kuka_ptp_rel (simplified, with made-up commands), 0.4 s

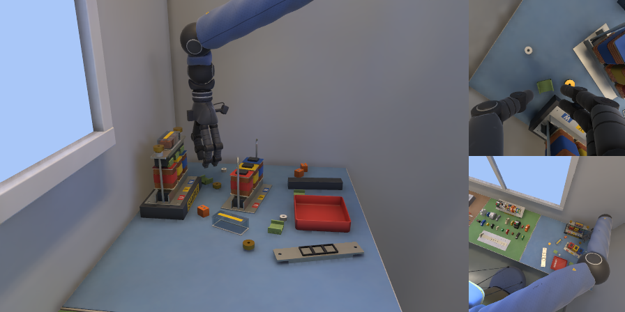R joints 87 44 -124 44 -62 24 -35, 884 -719 934, -1 1 -100, -65 76 2, 47, tips 0 -36 176, 15 34 178, -15 34 178. Torso joints 896. Base. Camera 562 317 1322, 20 -92 -34, -98 -21 -1

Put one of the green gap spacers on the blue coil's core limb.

PTP_REL {A1 -3.05, A2 -1.79, A3 -0.61, A4 -3.05, A5 2.79, A6 0.90, A7 -13.27}
GRIP(47.6)
SET_torso({t1 3.6})
